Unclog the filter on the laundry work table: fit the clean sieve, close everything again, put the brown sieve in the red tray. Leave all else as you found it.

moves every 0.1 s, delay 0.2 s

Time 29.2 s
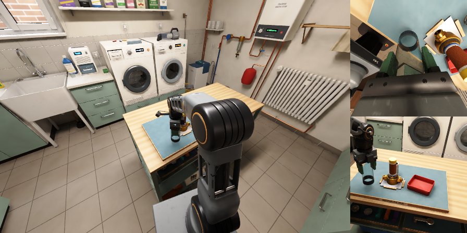C541 R503634364500600499512501599057e525545291

R501503500500502500500
hold
R500499500
hold
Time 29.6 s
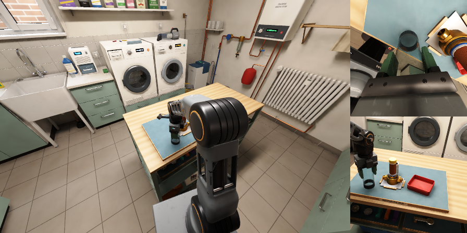C541 R504638364500600500521500598057e524546294

hold
R500505500
R501510500
R501510500
R500507500500500500515
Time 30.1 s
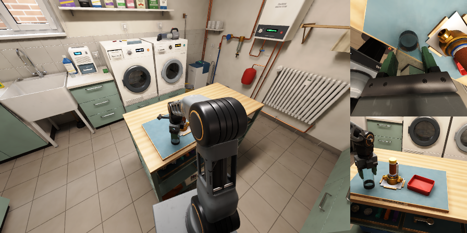C541 R503640364500600500521500598057e524546294

hold
hold
hold
hold
